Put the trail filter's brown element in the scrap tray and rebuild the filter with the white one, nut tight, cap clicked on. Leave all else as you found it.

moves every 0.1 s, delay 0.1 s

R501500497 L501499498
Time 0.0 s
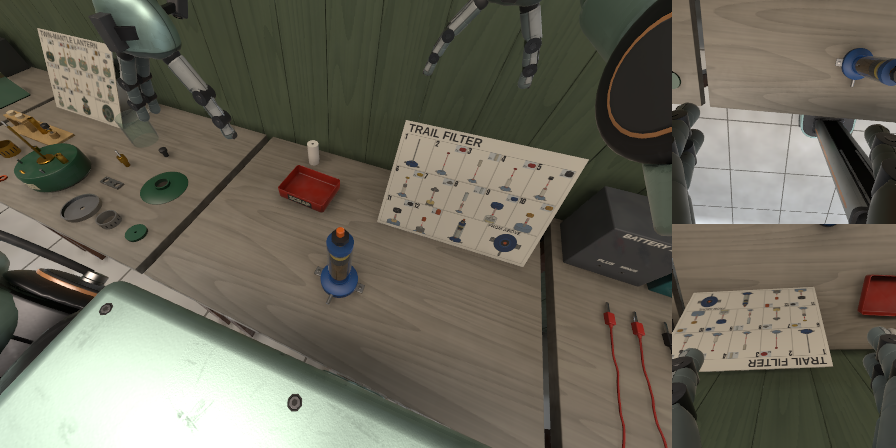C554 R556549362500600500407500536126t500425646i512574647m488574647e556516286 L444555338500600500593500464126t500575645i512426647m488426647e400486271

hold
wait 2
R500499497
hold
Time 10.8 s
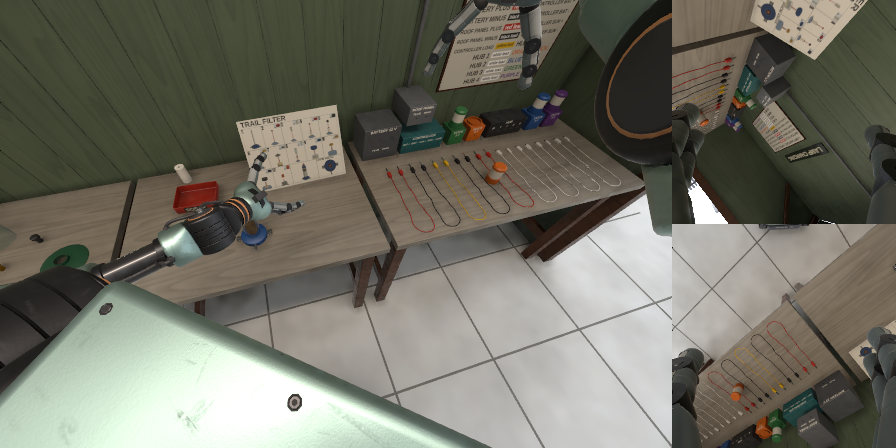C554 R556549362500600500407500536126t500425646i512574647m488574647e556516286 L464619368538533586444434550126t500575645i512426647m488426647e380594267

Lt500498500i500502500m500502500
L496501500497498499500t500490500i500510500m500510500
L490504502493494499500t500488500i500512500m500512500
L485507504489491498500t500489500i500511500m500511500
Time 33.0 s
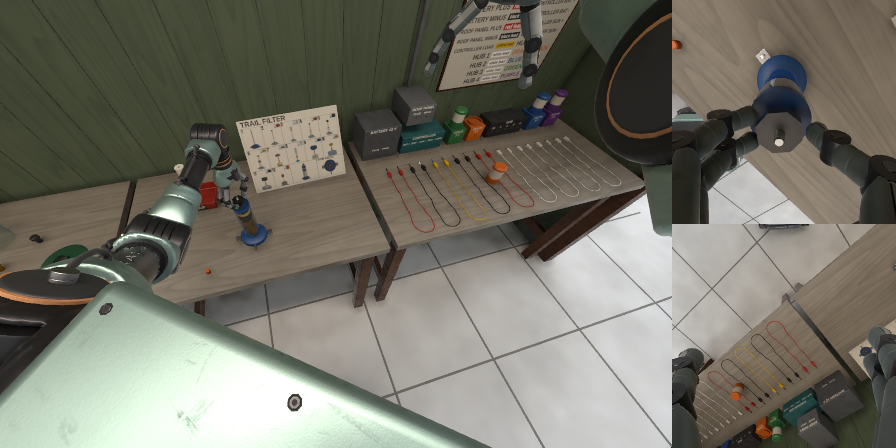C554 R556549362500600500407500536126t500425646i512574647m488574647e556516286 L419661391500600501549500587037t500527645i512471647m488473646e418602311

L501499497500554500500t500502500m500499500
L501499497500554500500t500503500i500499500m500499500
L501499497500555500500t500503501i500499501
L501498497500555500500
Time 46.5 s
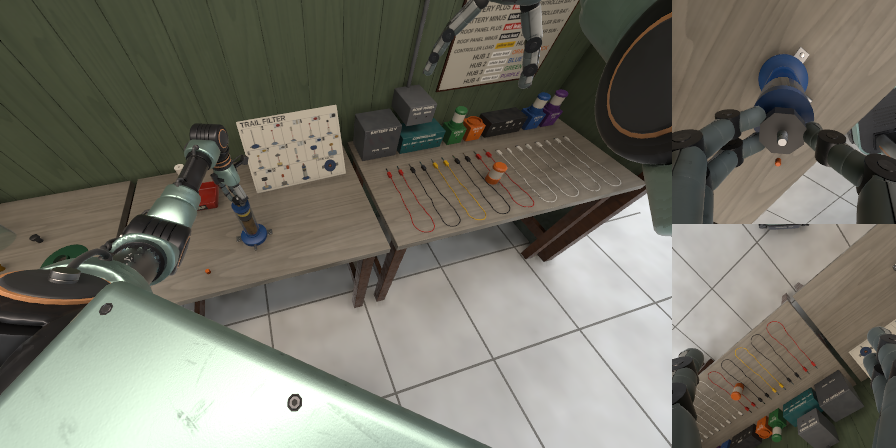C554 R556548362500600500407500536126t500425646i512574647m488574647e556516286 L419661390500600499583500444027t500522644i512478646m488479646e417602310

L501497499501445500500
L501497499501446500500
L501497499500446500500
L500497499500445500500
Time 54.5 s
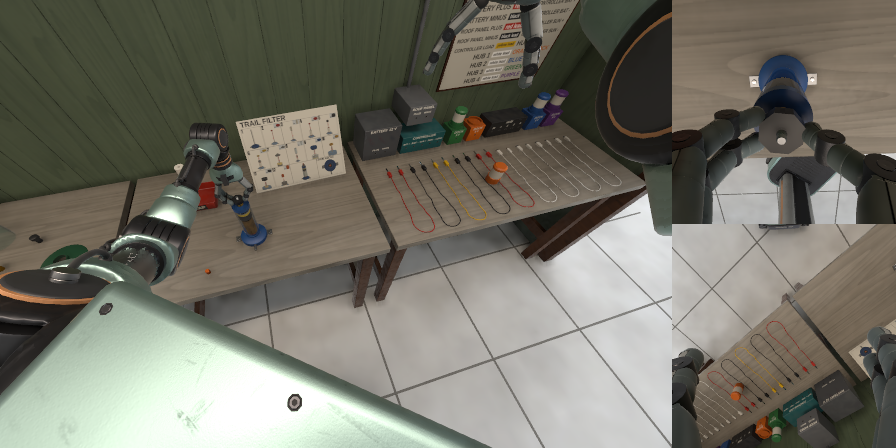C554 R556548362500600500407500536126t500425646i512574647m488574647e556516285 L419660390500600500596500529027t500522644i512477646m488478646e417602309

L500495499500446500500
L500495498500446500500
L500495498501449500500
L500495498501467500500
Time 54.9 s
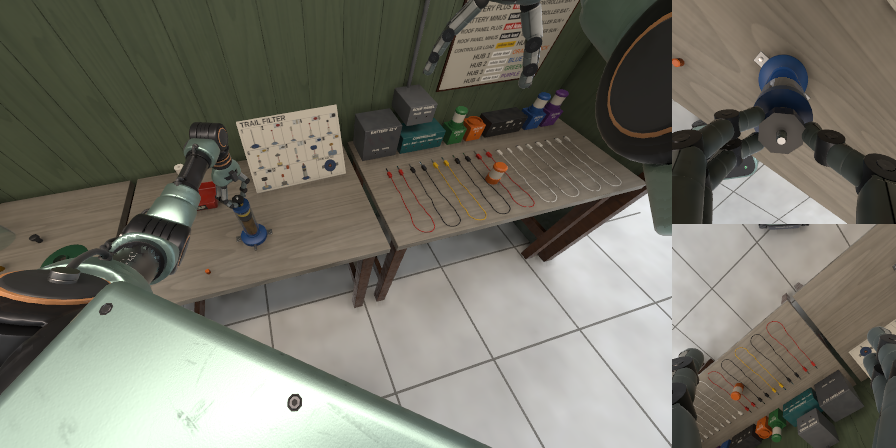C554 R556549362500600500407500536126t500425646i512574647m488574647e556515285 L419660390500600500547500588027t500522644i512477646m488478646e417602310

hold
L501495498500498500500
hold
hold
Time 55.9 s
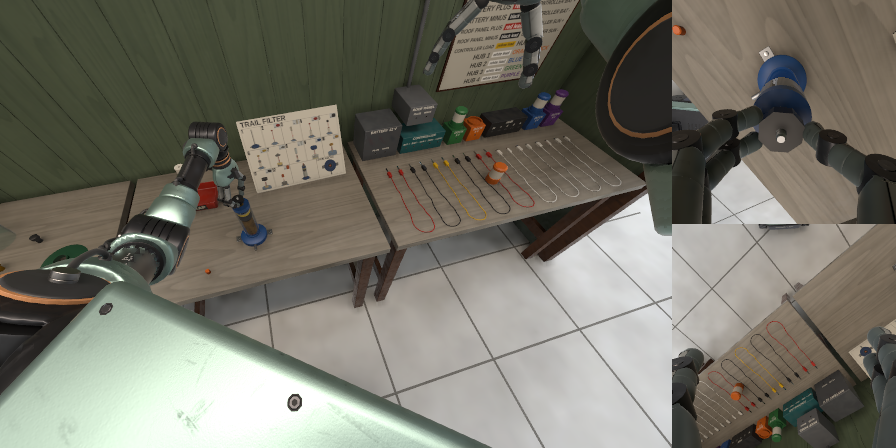C554 R556548362500600500407500536126t500425646i512574647m488574647e556515286 L419659391500600501530499595031t500524645i512475647m488475647e417602310

L501500497499521501500i500497499m500497499
L501500498500540501500t500503500
L501499498500551500500t500503500i500499500m500498500
L501499497500554500500i500499500
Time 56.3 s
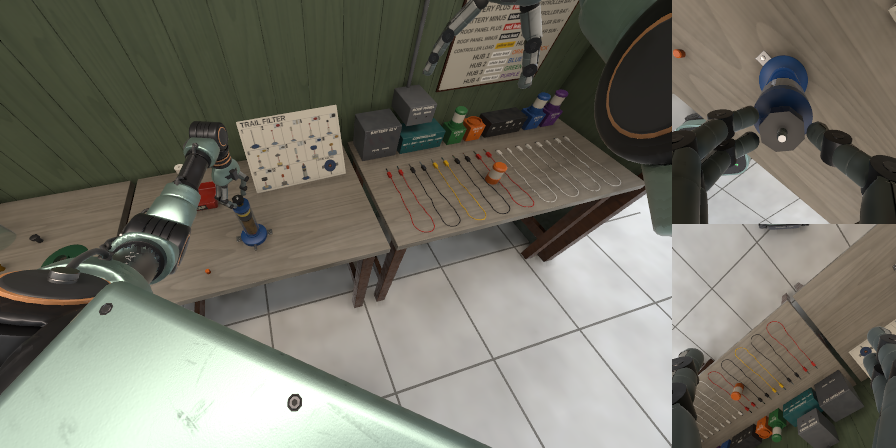C554 R556549362500600500407500536126t500425646i512574647m488574647e556516286 L419659391500600500556500583038t500527645i512472646m488472646e417602310

L501499497500555500500
L501499497500555500500t500501500i500499500
L501499497500555500500
L501499497500554500500
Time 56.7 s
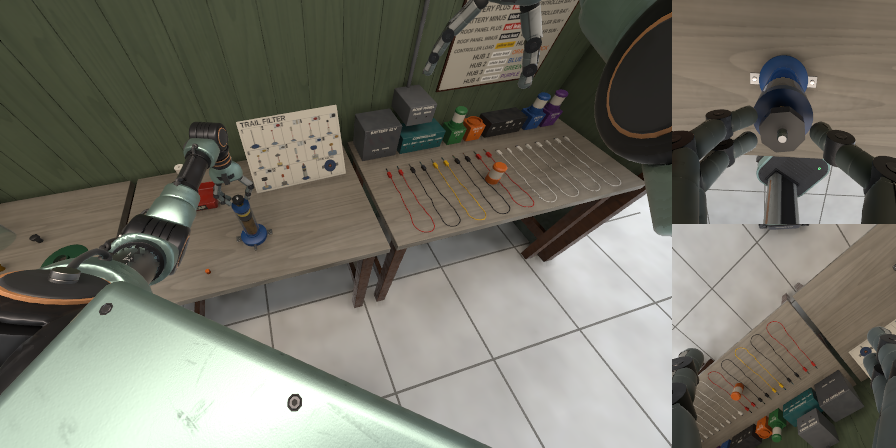C554 R556549362500600500407500536126t500425646i512574647m488574647e556516286 L419660390500600500598500518042t500530645i512471646m488471646e417602310

L500498498500555500500
L500498498500554500500
L500498498500555500500
L500499498500555501500
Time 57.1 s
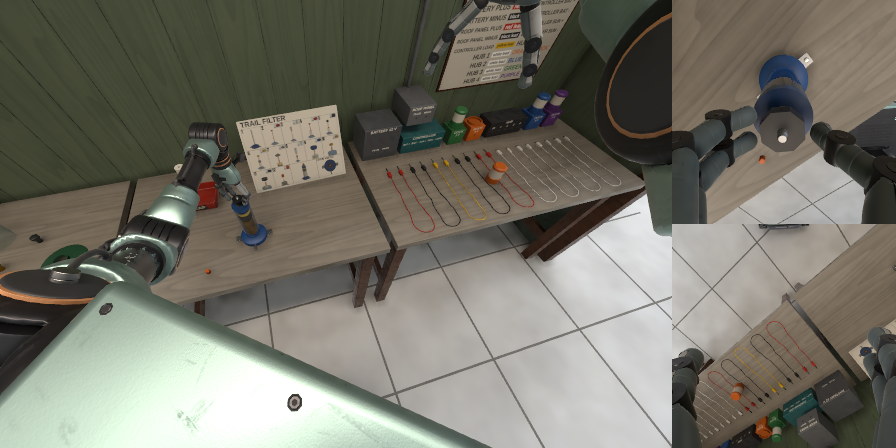C554 R556549362500600500407500536126t500425646i512574647m488574647e556516286 L419660390500600500583500444042t500530645i512471646m488471646e416602310

L500498498500555501500
L501499498500555500500
L500499498500554500500
L499499498500555500500
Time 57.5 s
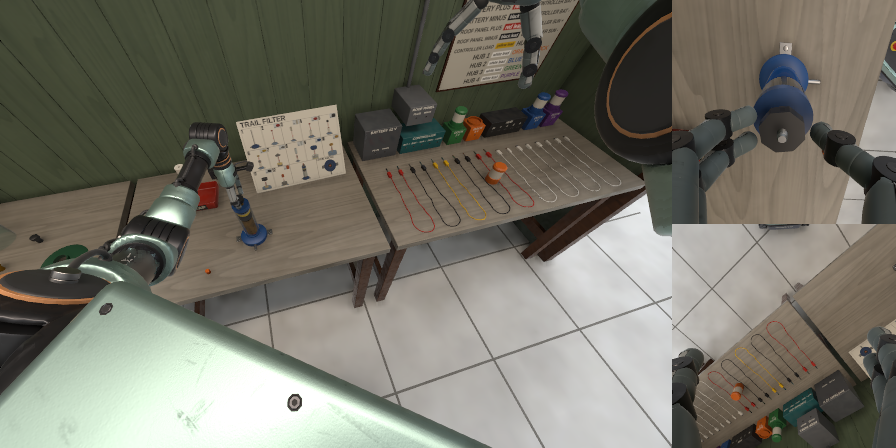C554 R556549362500600500407500536126t500425646i512574647m488574647e556516286 L419660390500600500519500402042t500530645i512471646m488471646e416602310

L500498498500554500500
L500498498500554500500
L500498499500554500500
L500498499500554501500
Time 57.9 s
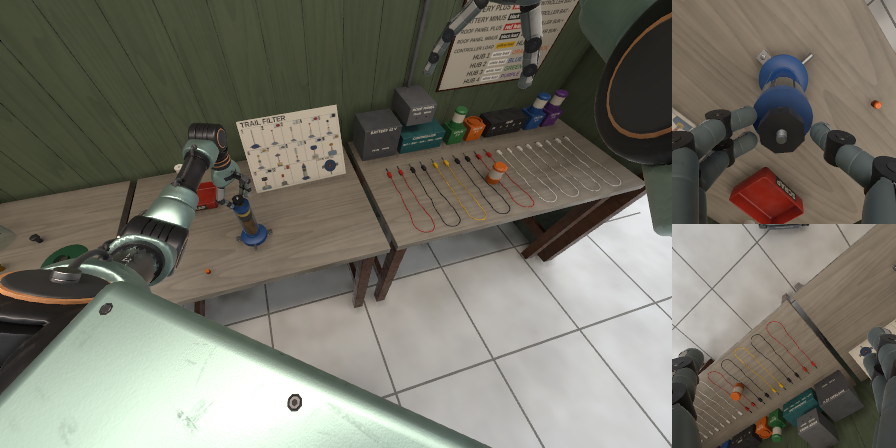C554 R556549362500600500407500536126t500425646i512574647m488574647e556516286 L418660390500600500443500418042t500530645i512471646m488471646e416602309

L500499499500553501500
L501499499500554500500
L501499499500554500500
L501498499500554500500
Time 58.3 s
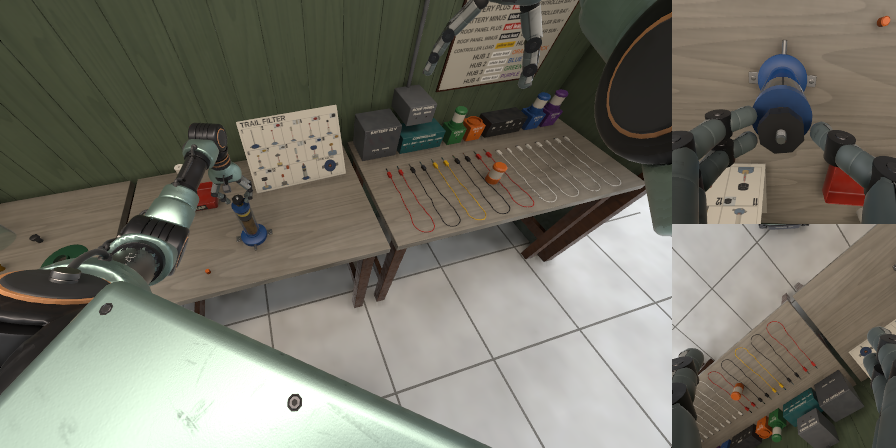C554 R556549362500600500407500536126t500425646i512574647m488574647e556516286 L418660390500600500402500481042t500530645i512471646m488471646e416602310

L500499499500554501500
L501498499500555501500
L501499499500555500500
L501498499500550500500
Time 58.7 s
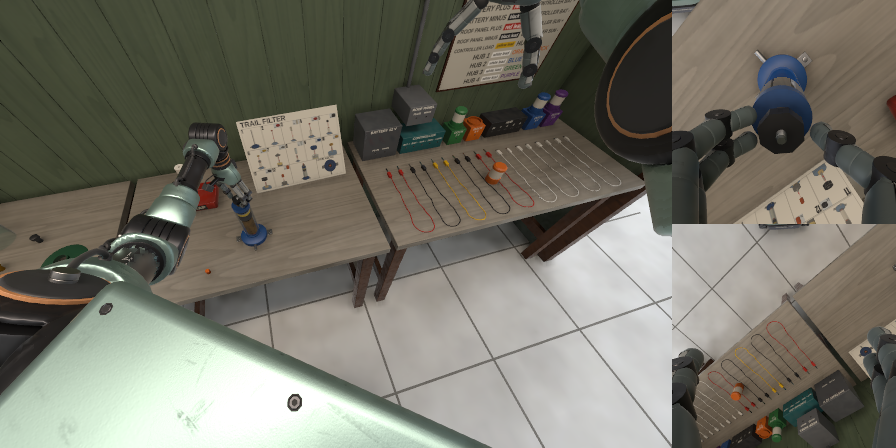C554 R556549362500600500407500536126t500425646i512574647m488574647e556516286 L418660391500600500418500557042t500530645i512471646m488471646e417602310

L501499498500533500500
L501498498
L501499498500502500500
hold
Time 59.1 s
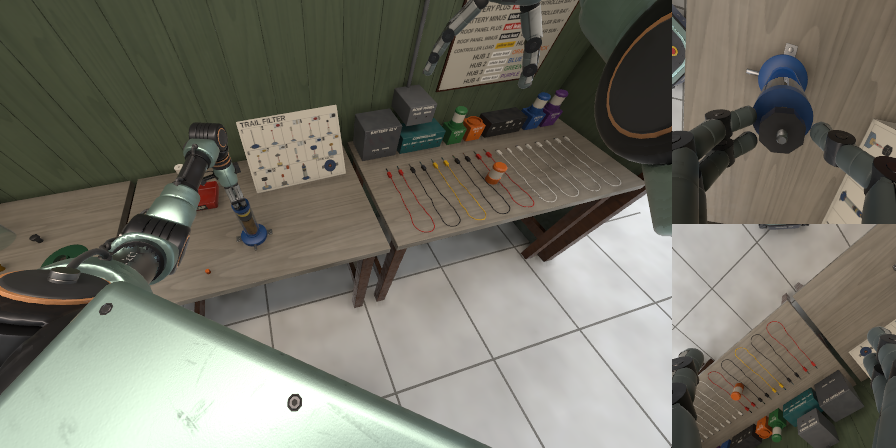C554 R556549362500600500407500536126t500425646i512574647m488574647e556516286 L418660391500600500453500588042t500530645i512471646m488471646e417602310

Lt500497500i500503500m500504500
L500498498t500489500i500511500m500512500
hold
L500498498500499500500t500496500i500504500m500503500
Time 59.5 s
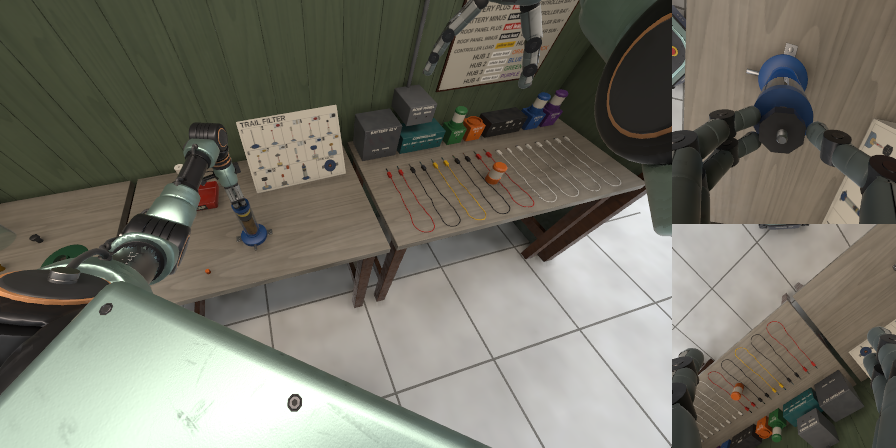C554 R556549362500600500407500536126t500425646i512574647m488574647e556516286 L418660391500600500453500588031t500524645i512475646m488476647e417602310

Lt500496498i500503498m500503498
Lt500486494i500511496m500511496
L500499499500495500500t500477490i500518494m500518493
L500498498501477500500
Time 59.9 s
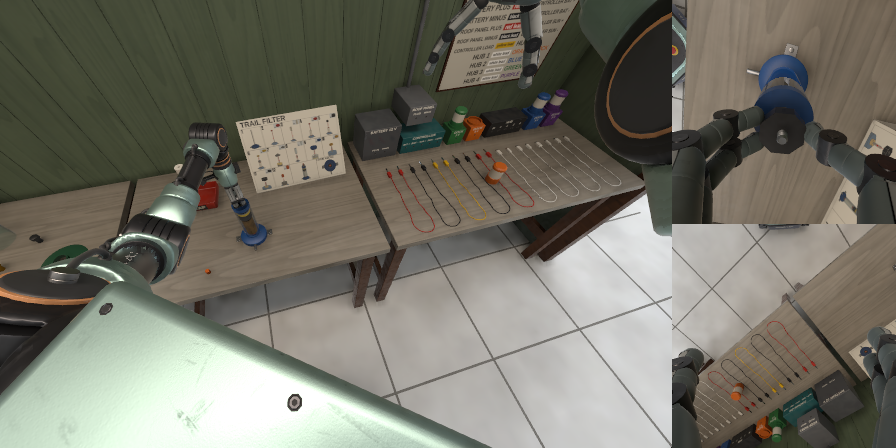C554 R556549362500600500407500536126t500425646i512574647m488574647e556516286 L418660391500600500452500588028t500523644i512477646m488477646e417602310

L500497498501458500500t500477490i500520493m500520493
L500497498500447500500
L500497498500444500500i500519494m500519494
L500497497500442500500
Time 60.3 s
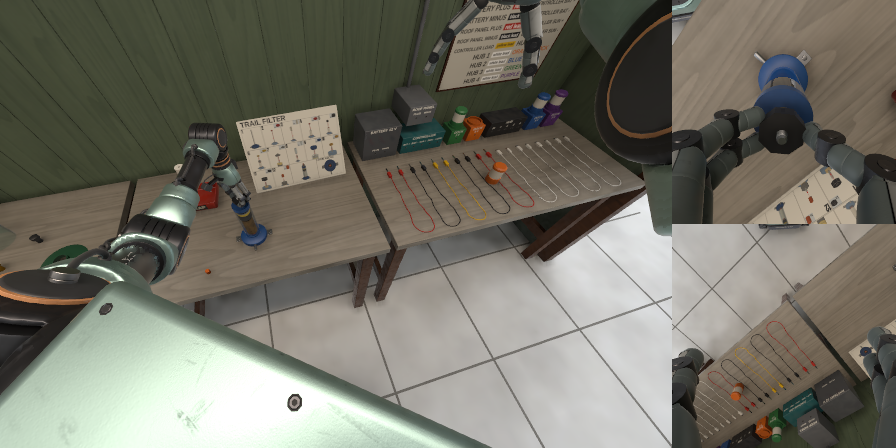C554 R556549362500600500407500536126t500425646i512574647m488574647e556516286 L418660390500600500411500545027t500522644i512477646m488478646e417602310

L500497497501442500500
L501497497501443500500
L501496497500443500500
L501496498500443500500
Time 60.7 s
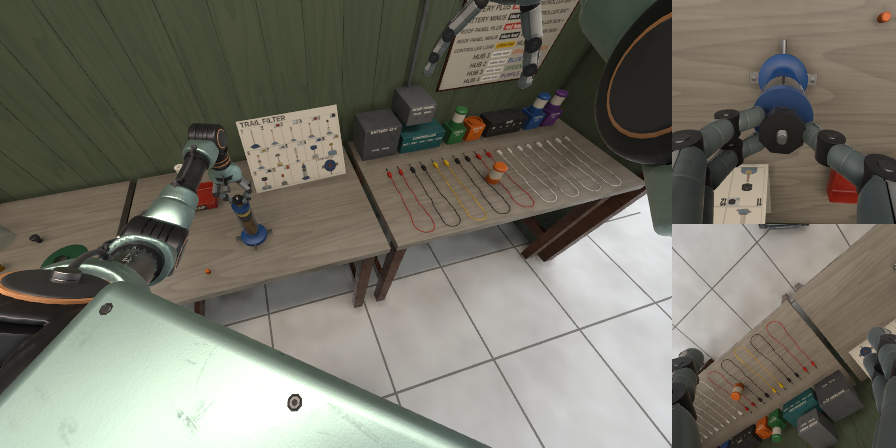C554 R556549362500600500407500536126t500425646i512574647m488574647e556516286 L418660390500600501406500465027t500522644i512477646m488478646e416602309

L501496498500442500500
L501496498501443500500
L501496498501443500500
L501496498500443500500
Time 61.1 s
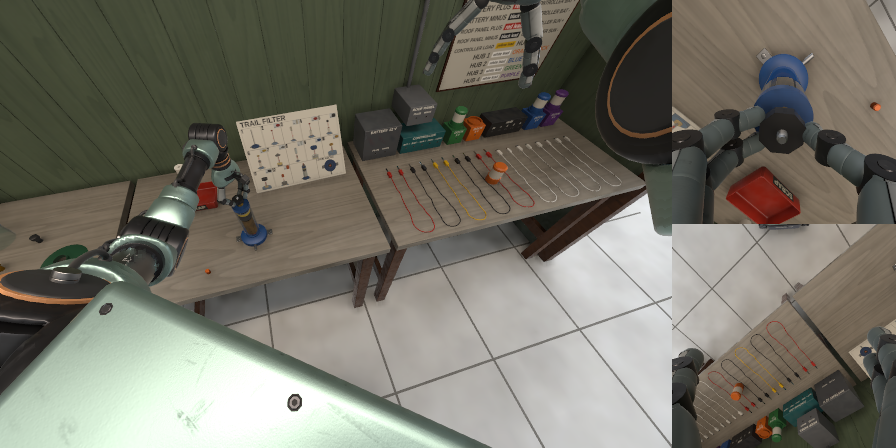C554 R556548362500600500407500536126t500425646i512574647m488574647e556516286 L418660390500600500463500407027t500522644i512477646m488478646e416602309

L501496498500443500500
L501496498500443500500
L501495498501442500500
L501495498501443500500
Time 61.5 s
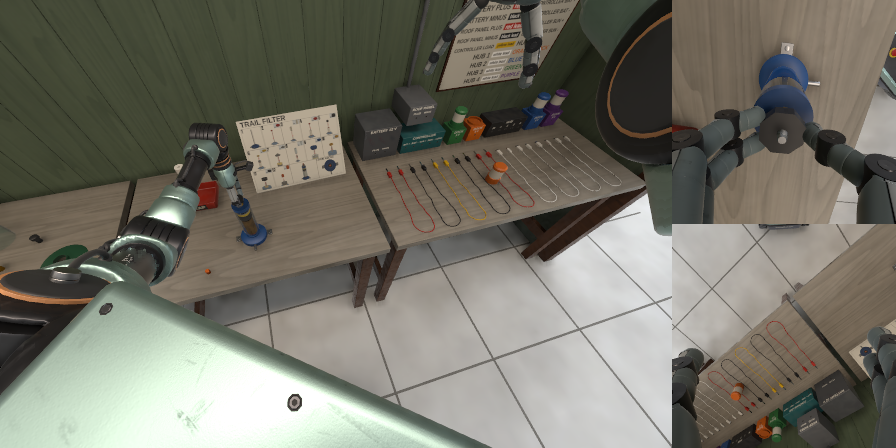C554 R556549362500600500407500536126t500425646i512574647m488574647e556516285 L419660390500600500543500410027t500522644i512477646m488478646e416602309

L501495499500443500500
L501495499500442500500
L501498498500442500500
L501499499500444500500
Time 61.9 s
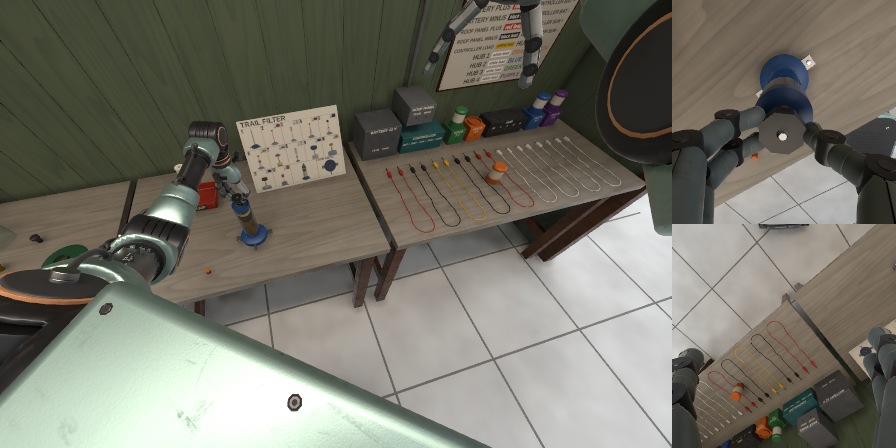C554 R556548362500600500407500536126t500425646i512574647m488574647e556516286 L419659390500600500596500471027t500522644i512477646m488478646e417602310

L501499499500447500500
L501499498501466500500
L500499498501487500500
hold
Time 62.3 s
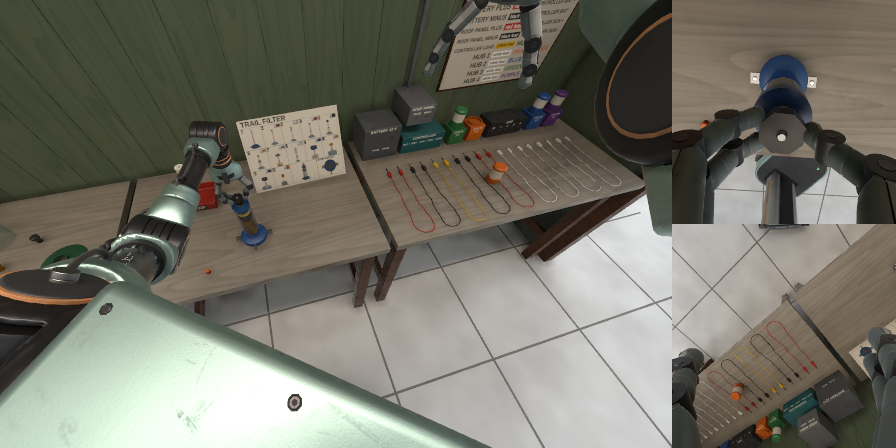C554 R556549362500600500407500536126t500425646i512574647m488574647e556516286 L419659390500600500595500531027t500522644i512477646m488478646e417602310

L501498498
L501496498
L501485498
L500473498500501500500
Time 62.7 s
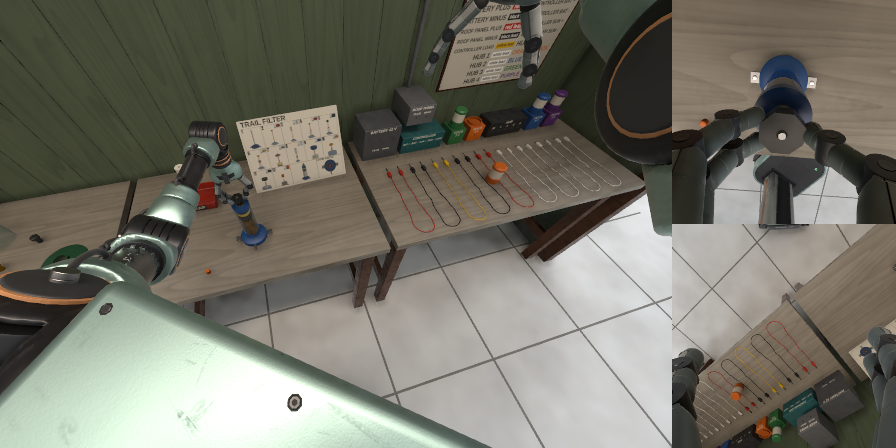C554 R556548362500600500407500536126t500425646i512574647m488574647e556516286 L419658390500600500595500531027t500522644i512477646m488478646e417602310

L499469496500506500500
L496474493500511500500
L491489485500516500500
L484505477500519500500
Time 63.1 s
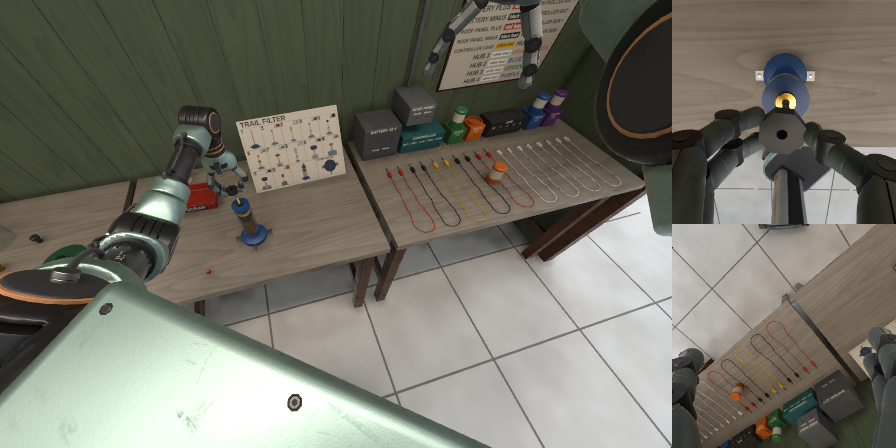C554 R556549362500600500407500536126t500425646i512574647m488574647e556516286 L418648389500600501598500521027t500522644i512477646m488478646e413600310

L479518470499520500500
L477523468499519500500
L477525468500519500500
L478526469500520500500
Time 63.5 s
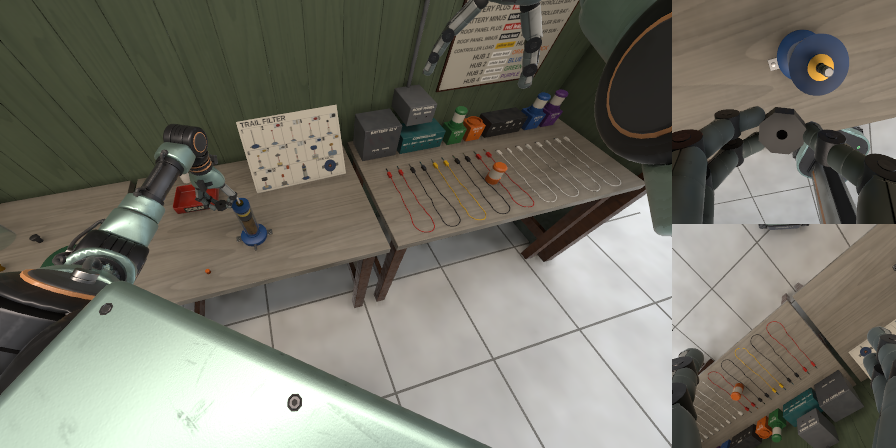C554 R556548362500600500407500536126t500425646i512574647m488574647e557516286 L409656378499600500600501493027t500522644i512477646m488478646e401601300

L480527471500520500500
L482529474500519500500
L485532479500519500500
L488535482500519500500
